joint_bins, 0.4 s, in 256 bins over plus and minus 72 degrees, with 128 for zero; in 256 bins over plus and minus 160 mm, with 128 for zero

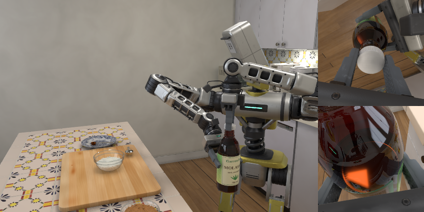R joints -61 139 50 137 -165 37 98, 416 -28 133, 61 61 -51, 71 -71 0, 79. L joints 114 6 -82 77 -68 104 170, 412 -30 273, 1 -1 -100, -100 -9 -1, 38. Torso joints 422. Camera 1367 199 568, -86 -46 -22, -47 88 -2

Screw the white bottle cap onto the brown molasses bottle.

128 128 128 128 128 128 128 160 132 129 121 129 133 122 126 66 127
